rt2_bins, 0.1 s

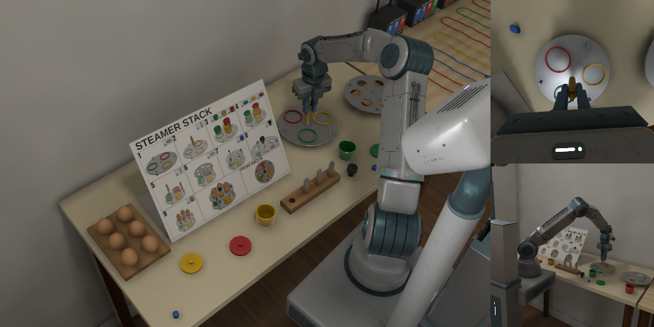R 536 -311 84, 0 -1 -100, -38 -92 1, 15. Base. Camera -162 700 1187, 46 -48 -75, -72 -70 0

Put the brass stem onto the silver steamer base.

0 128 128 127 128 128 128 255 128 128 128
